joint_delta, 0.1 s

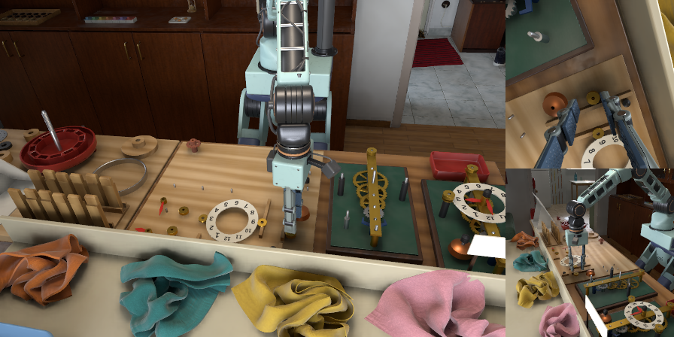R joints -14 51 -5 72 4 58 -74, 630 118 66, -1 0 -100, 99 -12 -1, 38. Torso joints 313. Base. Camera 1243 196 681, -77 -20 -61, -21 98 -6

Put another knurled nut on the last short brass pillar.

R517515519491487489432500 B500500500
